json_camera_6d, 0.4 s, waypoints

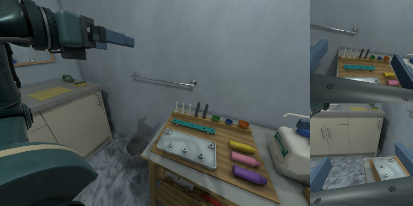R 264 79 176, -80 -12 59, 52 -62 59, 110. L -106 -155 286, 62 -22 75, 78 24 -57, 110. Base. Head 33 29. Camera 526, 0 -88 -48
{"right": {"position": [0.264, 0.079, 0.176], "rotation": [-0.293, -0.778, -0.556, 0.522, -0.617, 0.589], "gripper": 0.110}, "left": {"position": [-0.106, -0.155, 0.286], "rotation": [0.053, -0.946, -0.320, 0.783, 0.238, -0.574], "gripper": 0.110}, "base": [0.000, 0.000, 0.000], "head": [0.570, 0.498]}

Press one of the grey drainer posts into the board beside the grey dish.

{"right": {"position": [0.264, 0.079, 0.176], "rotation": [-0.294, -0.778, -0.555, 0.522, -0.617, 0.589], "gripper": 0.110}, "left": {"position": [-0.107, -0.155, 0.287], "rotation": [0.052, -0.946, -0.320, 0.783, 0.237, -0.575], "gripper": 0.110}, "base": [0.044, 0.068, 0.043], "head": [0.570, 0.498]}
